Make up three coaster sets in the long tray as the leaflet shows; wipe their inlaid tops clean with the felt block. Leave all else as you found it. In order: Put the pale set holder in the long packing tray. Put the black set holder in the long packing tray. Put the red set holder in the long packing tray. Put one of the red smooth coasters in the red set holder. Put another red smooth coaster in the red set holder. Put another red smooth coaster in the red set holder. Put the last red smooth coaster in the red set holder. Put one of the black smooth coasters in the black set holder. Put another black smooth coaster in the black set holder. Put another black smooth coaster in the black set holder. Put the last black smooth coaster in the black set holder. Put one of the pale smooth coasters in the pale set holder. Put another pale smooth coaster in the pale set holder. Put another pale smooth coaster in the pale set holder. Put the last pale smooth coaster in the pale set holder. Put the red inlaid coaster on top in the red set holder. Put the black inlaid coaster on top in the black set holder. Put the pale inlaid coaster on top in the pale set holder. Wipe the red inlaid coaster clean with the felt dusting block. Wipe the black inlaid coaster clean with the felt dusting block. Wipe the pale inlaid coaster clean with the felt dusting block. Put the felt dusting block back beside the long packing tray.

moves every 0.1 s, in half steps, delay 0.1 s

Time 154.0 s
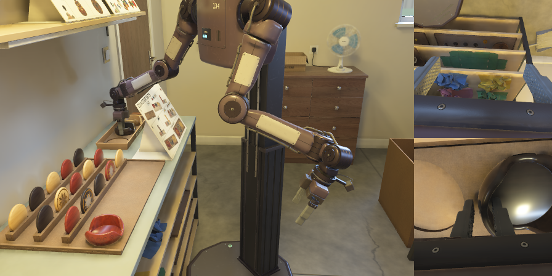C522 R386666692500600500504500600023e456572649 L571657488455589506487500401110e524580519

hold
R502496499
hold
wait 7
R504484498
R501466497501500502516
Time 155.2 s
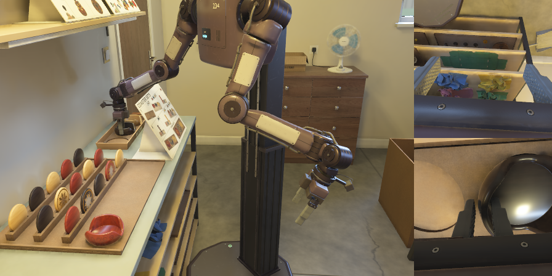C522 R386665692500600500504500600020e456572649 L571657488455589506487500401110e524580519

R494446488500502500500
R483432475500504500500
R460448449500508500500
R444476423500512500500
R448488408500516500500
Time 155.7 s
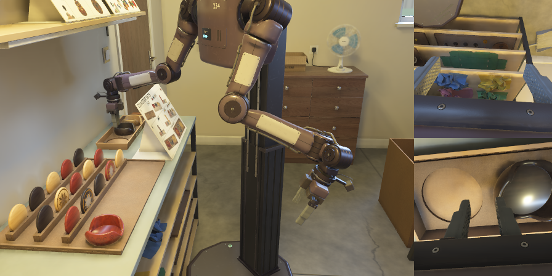C522 R379652684500600500509500600036e458575644 L571657488455589506487500401110e524580519

R464488399500518500500
R488486394500518500500
R509486392500518500500
R524484393500518500500
R531482394498518501500
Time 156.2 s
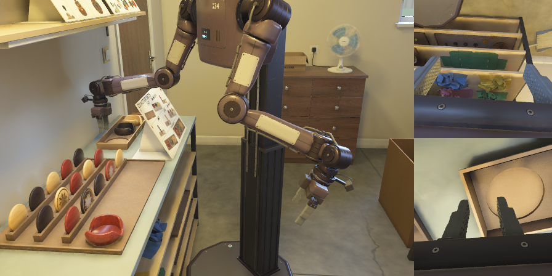C522 R374649655500600501526499597036e459578632 L571657488455589506487500401110e524580519

R534482397498516501500
R535484398500516500500
R535484398500518500500
R535484398499518498500
R534484397499518498500
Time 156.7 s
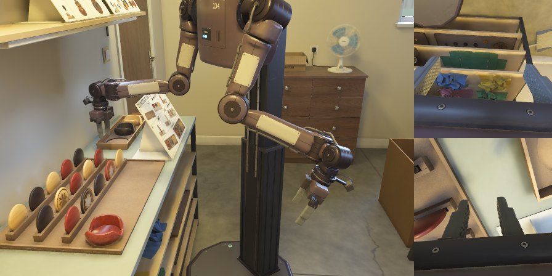C522 R383644626499600500542500591036e472583624 L571657488455589506487500401110e524580519

R531486394500518500500
R526490394500518500500
R520492395498518501500
R513494399498516501500
R509494410499514498500
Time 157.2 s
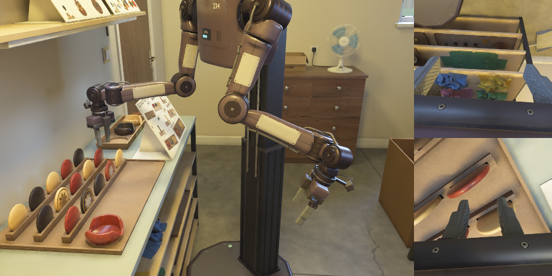C522 R391642597499600500557500582036e476584621 L571657488455589506487500401110e524580519

R505494436499512498500
R504498464
R503498485498502501500
R503498496
hold
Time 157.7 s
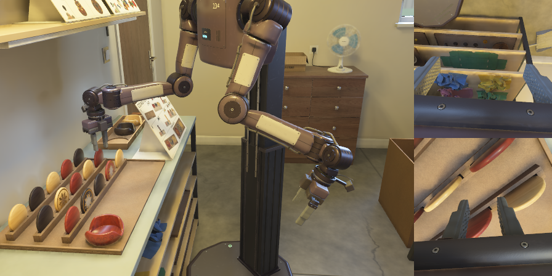C522 R392641584500600500563500578036e473583616 L571657488455589506487500401110e524580519

R501500502500500500500
B500500501
B500500507
B501501518
B502501531
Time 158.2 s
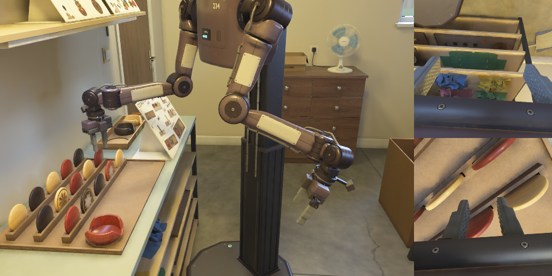C522 R392641582500600500562500579036e473583616 L572657488455589505488500401110e524580518

B502502542
B502503553
B503503561
B504503568
B504503572
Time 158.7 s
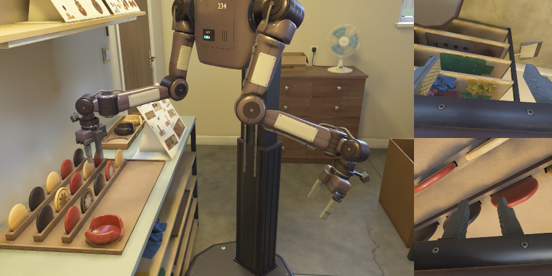C522 R395641552500600500545500589036e469583603 L590657495454589497508500400110e536580516

B503503574
B503503574
B504504571
B504503567
B503503560
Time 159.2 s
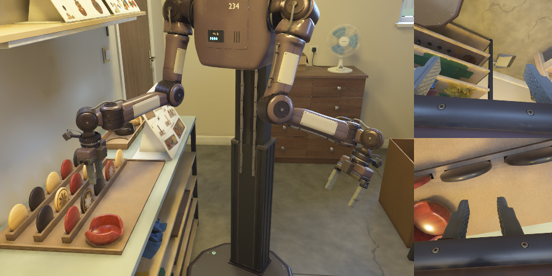C522 R409641512500600500519500598036e466583581 L613657512457589484535500406110e555580516

B502502551
B502502540
B501501529
B501501517
hold
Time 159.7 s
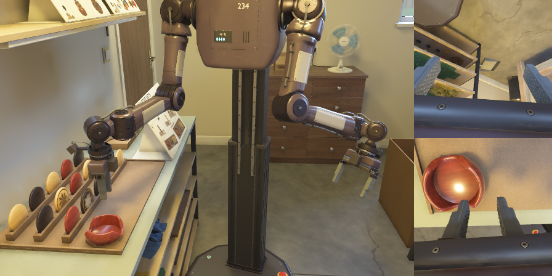C522 R423641491500600500503500600036e468583566 L624657523460589477550500413110e567580519

hold
hold
hold
hold
R500514502
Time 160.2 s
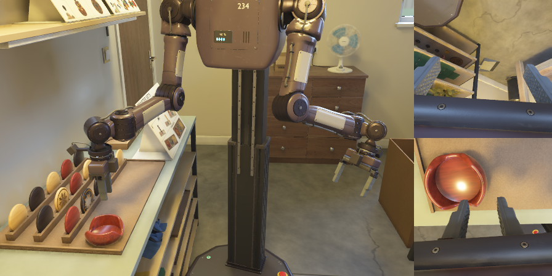C522 R423641491500600500503500600036e468583566 L624657524460589477550500413110e568580519

R499534504500498500500
R497560504
R495580503500498500500
R499580504
R502566502
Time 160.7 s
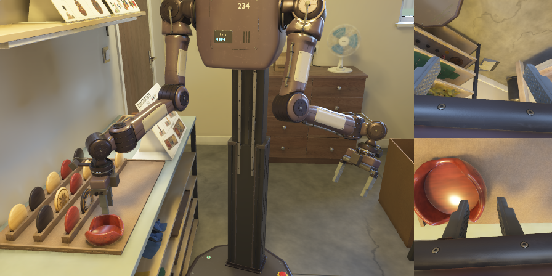C522 R422656491500600501501499600036e472582562 L624657524460589477550500413110e568580519

R500542502
R500522502498500502464
R500508502
R499502504500500500500
hold
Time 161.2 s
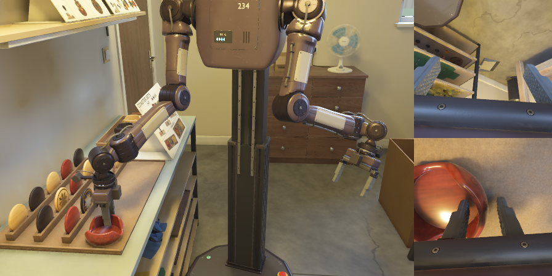C522 R422665491500600500501500600036e473581558 L624657524460589477550500413110e568580519

hold
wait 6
R500500502
hold
R497500504
hold
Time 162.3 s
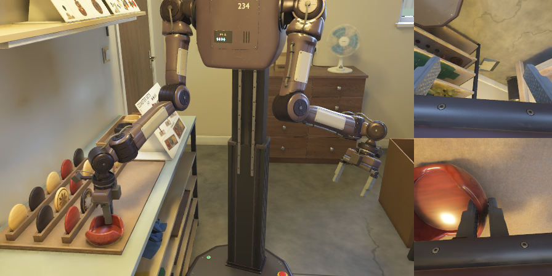C522 R422665491500600500501500600013e473581558 L624657524460589477550500413110e568580519

hold
R500488502
R500470502
R500442500
R502420502
